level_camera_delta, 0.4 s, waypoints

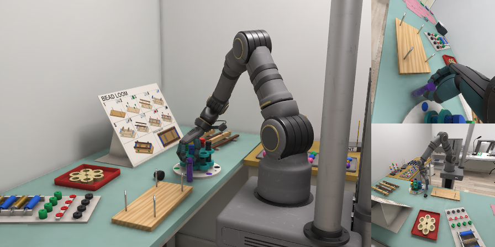R 10 417 1202, 0 100 0, -96 0 -28, 17, tips 13 24 104, 18 53 105, 3 54 105. Base. Camera 501, 0 23 97, 100 1 0

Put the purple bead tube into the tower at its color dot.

R503457504500489500486t501508498i500494498m500496499 B500500500
